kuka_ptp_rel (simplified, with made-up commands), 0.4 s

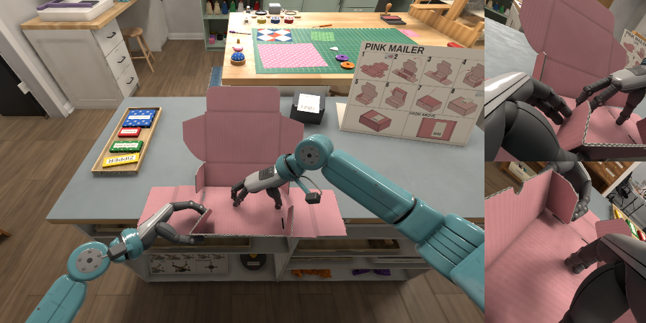R joints 52 25 -55 91 73 -68 -37, 466 -40 815, -4 3 -100, 11 99 3, 96, tips 15 -10 122, 21 104 125, 4 105 125. L joints -8 24 -8 115 80 -41 14, 393 100 841, -2 -94 -34, -100 2 0, 51, tips 15 -14 124, 21 -80 125, 4 -80 125. Torso joints 277. Base. Head 0 48. Camera 157 0 1331, 67 0 -74, 0 -100 0

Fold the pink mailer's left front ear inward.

R: GRIP(84.8)
L: PTP_REL {A1 0.08, A2 -1.07, A3 -0.96, A4 0.41, A5 -2.46, A6 0.76, A7 1.39}
L: GRIP(38.5)
L: SET_thumb({thumb_x 0.9, thumb_y -6.2, thumb_z -0.7})
L: SET_index({index_x 0.0, index_y 1.4, index_z -0.8})
L: SET_middle({middle_x 0.0, middle_y -1.3, middle_z -0.9})
